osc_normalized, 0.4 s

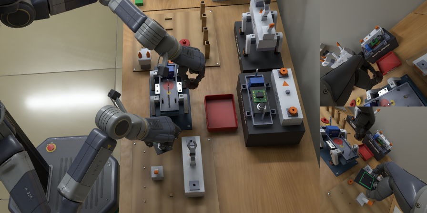R 490 -156 145, 0 0 -100, 94 34 0, 44, tips 15 15 125, 23 73 125, 6 74 125, -10 41 59, -22 41 54. L 595 41 151, -1 0 -100, -100 0 1, 2, tips 16 -34 124, 16 -57 125, 6 -45 63, -10 -42 57, -22 -42 51. Base. Camera 544 -688 1181, -4 53 -85, 100 -3 -7

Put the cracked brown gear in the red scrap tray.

[0.000, 0.000, 0.000, 0.000, 0.000, 0.000, 0.40, 0.000, 0.000, 0.000, 0.000, 0.000, 0.000, 0.000, 0.000, 0.000, 0.000, 0.000, 0.000, 0.000, 0.000, 0.000, 0.433, -0.183, -0.340, 0.000, 0.000, 0.000, 1.00, 0.000, 0.000, 0.000, 0.000, 0.000, 0.000, 0.000, 0.000, 0.000, 0.002, -0.007, -0.007, 0.000, 0.000, 0.000, 0.000, 0.000, 0.000]
